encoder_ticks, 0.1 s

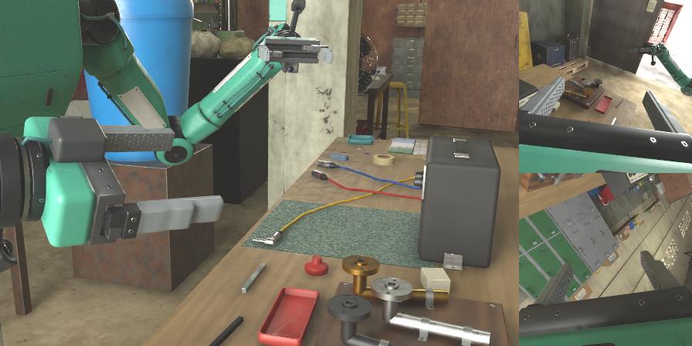R joints 17 36 1 111 -82 57 -21, 605 -246 279, 52 85 -10, -77 52 38, 95. L joints 1 41 33 117 -63 76 -42, 474 381 341, 49 -87 -7, -87 -49 4, 110. Torso joints 714. Camera 863 -651 407, -40 88 -26, 91 41 0
2238,2458,2056,3311,1110,2701,1804,95,2058,2509,2428,3381,1335,2912,1569,110,714

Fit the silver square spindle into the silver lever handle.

2271,2465,1977,3336,1059,2721,1811,87,2058,2509,2428,3380,1335,2912,1569,110,714
